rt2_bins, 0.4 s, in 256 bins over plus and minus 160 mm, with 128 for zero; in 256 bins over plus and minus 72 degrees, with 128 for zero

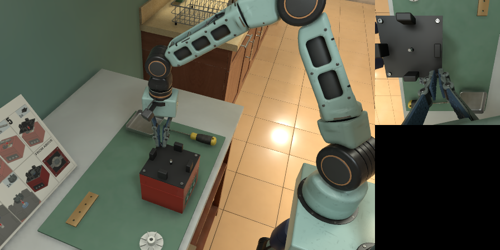R 523 -52 164, 0 0 -100, 96 27 0, 8. Base. Camera 223 575 855, 24 -70 -67, -93 -36 5

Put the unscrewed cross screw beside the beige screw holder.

0 128 128 128 128 128 219 255 128 128 128
